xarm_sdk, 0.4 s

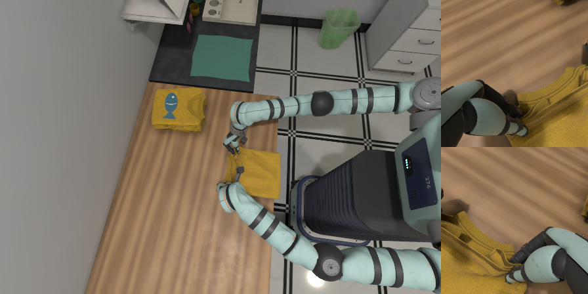R 650 -70 43, -49 34 -80, 85 -1 -52, 0, tips 7 39 104, 15 49 106, 3 51 106. L 651 63 43, -49 -34 -80, -86 0 52, 0, tips 12 -36 105, 18 -48 107, 3 -49 104. Base. Camera 674 240 901, 5 -35 -93, -99 -13 0
right.set_servo_cartesian([650.3, -70.3, 42.6, -147.0, -16.9, 79.0])
right.set_gripper_position(0)
right.move_thumb(7.2, 39.2, 104.1)
right.move_index(14.9, 48.6, 106.0)
right.move_middle(2.6, 51.0, 105.7)
left.set_servo_cartesian([651.2, 63.0, 42.9, 147.2, -17.2, -79.3])
left.set_gripper_position(0)
left.move_thumb(11.7, -36.0, 105.3)
left.move_index(18.1, -47.6, 106.6)
left.move_middle(2.6, -48.7, 104.5)
base.move(0.0, 0.0, 0.0)

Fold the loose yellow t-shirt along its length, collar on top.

right.set_servo_cartesian([650.3, -70.5, 41.7, -147.0, -16.9, 79.0])
right.set_gripper_position(276)
right.move_thumb(13.4, 18.2, 104.0)
right.move_index(17.8, 60.5, 105.1)
right.move_middle(3.2, 60.4, 104.7)
left.set_servo_cartesian([650.5, 63.1, 42.0, 147.1, -17.1, -79.3])
left.set_gripper_position(281)
left.move_thumb(12.8, -17.5, 104.2)
left.move_index(17.6, -60.9, 105.0)
left.move_middle(3.7, -60.2, 105.4)
base.move(0.0, -0.1, 0.0)
